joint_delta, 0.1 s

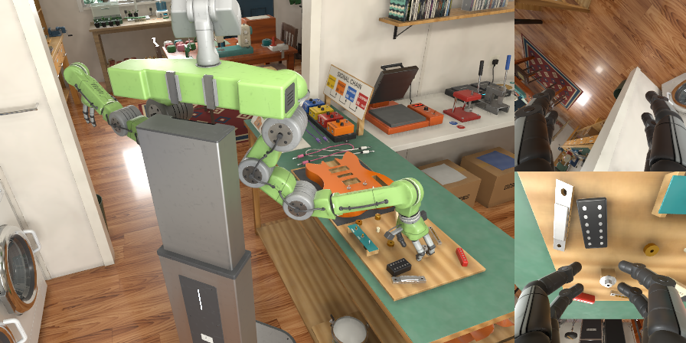R joints 81 -32 72 70 153 116 16, 192 -594 79, 24 -23 -94, 69 73 0, 53, tips 18 -34 146, 18 34 147, -18 34 146, -18 -34 146. L joints 77 37 50 35 163 123 62, 332 791 305, 49 23 -84, -87 19 -45, 126, tips 18 74 147, 18 -74 147, -18 -74 147, -18 74 147. Torso joints 786. Base. Camera -853 -570 966, 76 38 -52, 42 -91 -5

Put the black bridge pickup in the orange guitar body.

R513483507511501507480500t500500500i500500500m500500500r500500500 L500501499500501500500500 B500500500
